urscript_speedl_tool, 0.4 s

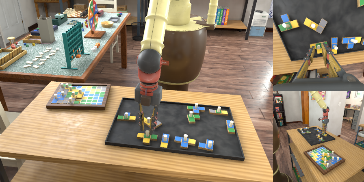R 44 605 753, 0 100 0, 96 0 -29, 28. Camera 668, 0 51 86, 100 0 0

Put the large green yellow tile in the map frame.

speedl(in_tool([0.001, 0.000, 0.037, 0.00, 0.00, 0.00]), a=5)
rq_move(202)
